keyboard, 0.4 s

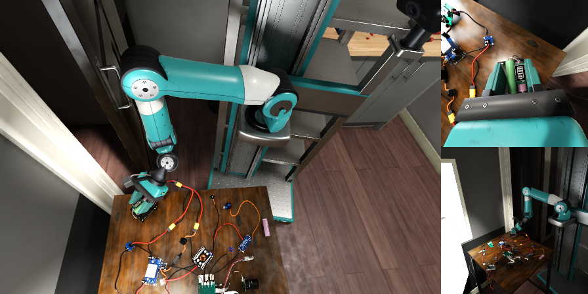R -217 738 222, -51 61 -60, -75 2 66, 37. Camera 1462, 6 85 53, 100 -7 0

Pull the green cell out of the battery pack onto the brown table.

> d3 r6 s3 i6 j7
